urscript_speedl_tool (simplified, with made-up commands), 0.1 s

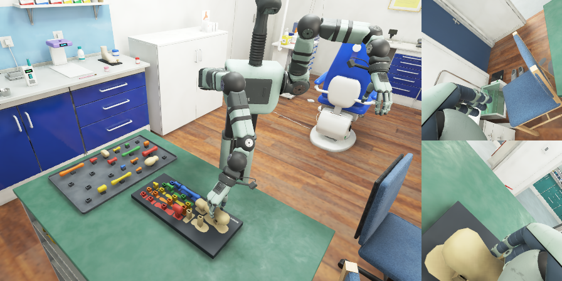R 59 721 644, 0 100 -3, -73 -2 -69, 19, tips 12 17 104, 12 60 105, 6 38 52, -8 36 47. L 597 368 852, 0 100 0, -5 0 100, 81, tips 13 10 103, 18 -89 104, 3 -89 105, -11 -90 102. Base. Camera 796, 3 54 84, 100 -5 0

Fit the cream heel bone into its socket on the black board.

right: speedl(in_tool([0.002, -0.005, 0.012, 0.00, 0.00, 0.00]), a=5)
right: rq_move(242)
right: set_thumb([0.000, 0.000, 0.000])
right: set_index([0.000, 0.000, 0.000])
right: set_middle([0.000, 0.000, 0.000])
right: set_ring([0.000, 0.000, 0.000])
left: speedl(in_tool([0.000, 0.000, 0.000, 0.00, 0.00, 0.00]), a=5)
left: rq_move(0)
left: set_thumb([0.000, 0.000, 0.000])
left: set_index([0.000, 0.000, 0.000])
left: set_middle([0.000, 0.000, 0.000])
left: set_ring([0.000, 0.000, 0.000])
set_base([0.000, 0.000, 0.00])
